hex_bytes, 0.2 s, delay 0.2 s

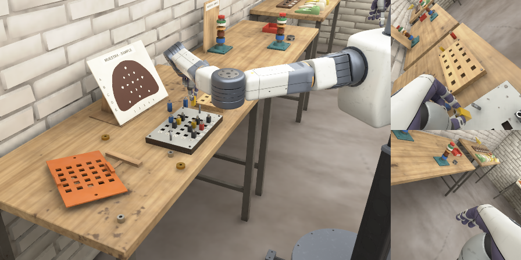R 772 398 1666, 0 100 0, 2 0 100, 96, tips 15 -12 123, 21 106 124, 4 106 125, -13 107 122, -28 104 102. L -6 625 1378, 0 100 0, -43 -1 -90, 1, tips 15 -35 124, 16 -60 125, 6 -44 67, -10 -40 58, -21 -40 53. Base. Camera 726, 0 49 87, 100 0 0

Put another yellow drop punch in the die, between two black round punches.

80080080080080080000080080080080080080080080080080080080080080080084E9ED837800800800FEC8008008008008008008017F87EC7F37F97F77FC7F77F1800800800
